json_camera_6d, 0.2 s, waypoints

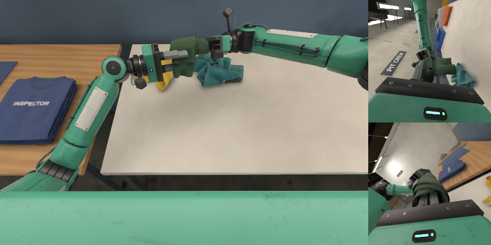R 17 -246 585, -97 19 -12, -19 -41 89, 4. L -2 -200 562, 97 -20 13, -1 52 85, 32. Base. Head 0 57. Camera 662, 0 -54 -84
{"right": {"position": [0.017, -0.246, 0.585], "rotation": [-0.121, -0.891, -0.439, -0.189, -0.413, 0.891], "gripper": 0.004}, "left": {"position": [-0.002, -0.200, 0.562], "rotation": [0.235, 0.830, -0.505, -0.005, 0.521, 0.854], "gripper": 0.032}, "base": [0.000, 0.000, 0.000], "head": [-0.002, 1.000]}

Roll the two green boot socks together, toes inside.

{"right": {"position": [0.016, -0.253, 0.577], "rotation": [-0.121, -0.892, -0.436, -0.190, -0.411, 0.892], "gripper": 0.000}, "left": {"position": [-0.002, -0.200, 0.563], "rotation": [0.232, 0.891, -0.391, -0.036, 0.410, 0.911], "gripper": 0.037}, "base": [0.000, 0.000, 0.000], "head": [-0.002, 1.000]}
